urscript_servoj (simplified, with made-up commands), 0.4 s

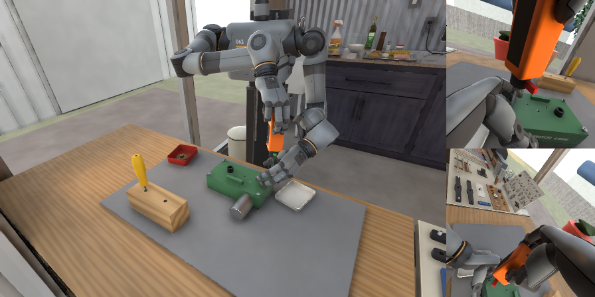R joints 78 15 -64 91 47 -77 56, 551 204 254, 1 0 -100, 84 54 1, 35, tips 24 20 124, 26 73 125, 6 70 124, -14 43 56. L joints -2 12 3 114 52 -63 23, 551 180 85, 9 -79 -61, -100 -10 -2, 79, tips 17 1 124, 28 -95 125, 6 -94 125, -13 -40 66. Torso joints 667. Camera 1143 326 548, -76 -38 -53, -42 91 -4
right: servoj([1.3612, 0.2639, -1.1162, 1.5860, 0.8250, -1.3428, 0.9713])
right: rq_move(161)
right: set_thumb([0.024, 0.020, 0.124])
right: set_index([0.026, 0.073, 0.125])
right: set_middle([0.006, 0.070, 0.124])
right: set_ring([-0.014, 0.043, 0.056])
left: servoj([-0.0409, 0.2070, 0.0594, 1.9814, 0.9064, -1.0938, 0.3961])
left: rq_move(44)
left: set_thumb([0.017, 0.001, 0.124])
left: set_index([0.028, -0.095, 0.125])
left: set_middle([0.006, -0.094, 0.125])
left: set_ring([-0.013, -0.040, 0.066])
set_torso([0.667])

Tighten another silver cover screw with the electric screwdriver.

right: servoj([1.3654, 0.2668, -1.1063, 1.5874, 0.8343, -1.3445, 0.9602])
right: rq_move(201)
right: set_thumb([0.023, 0.052, 0.114])
right: set_index([0.025, 0.056, 0.120])
right: set_middle([0.005, 0.057, 0.119])
right: set_ring([-0.013, 0.043, 0.056])
left: servoj([-0.0375, 0.2087, 0.0573, 1.9730, 0.9039, -1.1037, 0.4047])
left: rq_move(46)
left: set_index([0.028, -0.094, 0.126])
left: set_middle([0.006, -0.093, 0.126])
